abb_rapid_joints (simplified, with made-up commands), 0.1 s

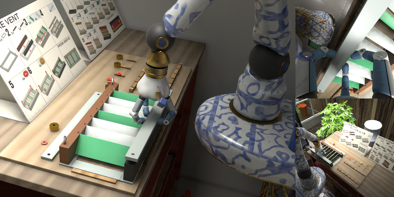R joints -59 15 -29 130 13 35 22, 347 185 84, 2 1 -100, 100 -2 2, 35, tips 0 -30 132, 19 13 132, -19 14 132. Torso joints 537. Camera 147 1092 707, 19 -84 -51, -96 -28 9
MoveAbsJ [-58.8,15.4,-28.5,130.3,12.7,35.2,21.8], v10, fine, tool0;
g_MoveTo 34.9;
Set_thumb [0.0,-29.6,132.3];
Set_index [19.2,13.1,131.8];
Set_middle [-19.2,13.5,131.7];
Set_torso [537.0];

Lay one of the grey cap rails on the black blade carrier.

MoveAbsJ [-58.1,16.2,-28.0,130.6,13.8,34.1,20.7], v40, fine, tool0;
g_MoveTo 20.0;
Set_thumb [0.0,-17.8,127.1];
Set_index [17.5,3.6,128.4];
Set_middle [-17.8,3.8,128.6];
